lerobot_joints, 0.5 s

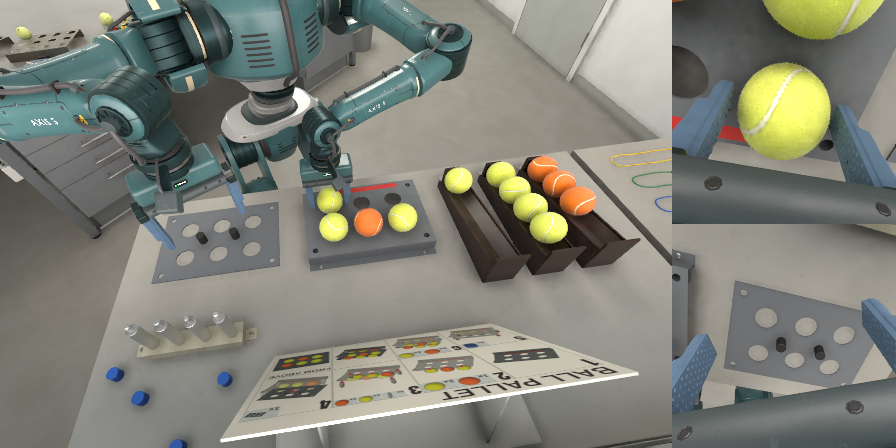R joints 105 70 -94 114 99 -97 44, 399 -318 239, 0 0 -100, 0 -100 0, 110. L joints 81 6 -102 103 79 -80 71, 333 -49 56, 0 0 -100, -46 -89 0, 73. Torso joints 399. Base. Camera 791 -307 626, -53 31 -79, 57 82 -6
{"right_j1.pos": 104.9, "right_j2.pos": 69.5, "right_j3.pos": -93.7, "right_j4.pos": 113.6, "right_j5.pos": 98.9, "right_j6.pos": -97.3, "right_j7.pos": 44.5, "right_grip.pos": 100, "left_j1.pos": 81.1, "left_j2.pos": 6.3, "left_j3.pos": -101.9, "left_j4.pos": 102.5, "left_j5.pos": 78.6, "left_j6.pos": -79.7, "left_j7.pos": 70.9, "left_grip.pos": 66, "t1.pos": 399.4, "forward.pos": 0.0, "left.pos": 0.0, "turn_left.pos": 0.0}

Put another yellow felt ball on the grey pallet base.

{"right_j1.pos": 104.9, "right_j2.pos": 69.5, "right_j3.pos": -93.7, "right_j4.pos": 113.6, "right_j5.pos": 98.9, "right_j6.pos": -97.3, "right_j7.pos": 44.5, "right_grip.pos": 100, "left_j1.pos": 83.2, "left_j2.pos": 7.2, "left_j3.pos": -99.6, "left_j4.pos": 104.2, "left_j5.pos": 81.0, "left_j6.pos": -81.8, "left_j7.pos": 70.9, "left_grip.pos": 66, "t1.pos": 399.4, "forward.pos": -0.1, "left.pos": 0.1, "turn_left.pos": 0.0}
